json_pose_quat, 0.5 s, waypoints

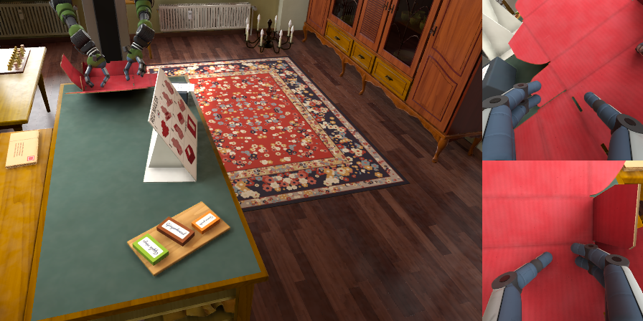R 563 -68 21, 62 -10 -78, -1 -99 13, 31, tips 0 -24 144, 12 21 145, -12 26 145. L 556 117 54, 80 -14 -58, -46 -75 -47, 66, tips 0 42 145, 12 -40 147, -12 -41 147. Base. Camera 2434 101 942, -75 25 -61, 27 96 6
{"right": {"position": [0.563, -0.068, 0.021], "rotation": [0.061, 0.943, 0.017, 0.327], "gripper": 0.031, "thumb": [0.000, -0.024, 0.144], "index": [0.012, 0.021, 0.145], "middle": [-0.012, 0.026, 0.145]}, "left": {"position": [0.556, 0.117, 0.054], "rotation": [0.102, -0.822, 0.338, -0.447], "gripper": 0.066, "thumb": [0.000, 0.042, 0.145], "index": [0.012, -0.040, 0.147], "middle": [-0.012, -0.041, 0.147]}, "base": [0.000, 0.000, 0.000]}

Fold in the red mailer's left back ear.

{"right": {"position": [0.557, -0.071, 0.006], "rotation": [0.063, 0.947, 0.019, 0.313], "gripper": 0.037, "thumb": [0.000, -0.028, 0.145], "index": [0.012, 0.025, 0.147], "middle": [-0.012, 0.027, 0.147]}, "left": {"position": [0.566, 0.138, 0.061], "rotation": [0.130, -0.695, 0.499, -0.502]}, "base": [0.000, 0.000, -0.001]}
